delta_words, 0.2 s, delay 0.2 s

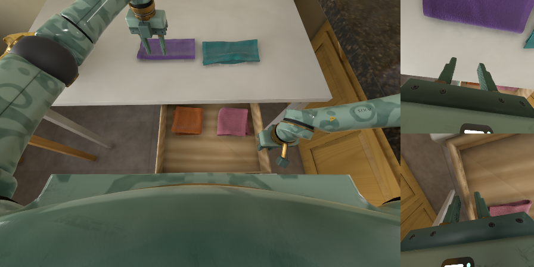R 249 554 157, 0 100 -1, -100 0 -2, 30. L -161 400 483, 0 100 -1, 100 0 -6, 46. Base. Head 0 69. Camera 1292, 0 93 36, 100 0 0

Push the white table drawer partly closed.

R down 1 tipaway 0 close 30
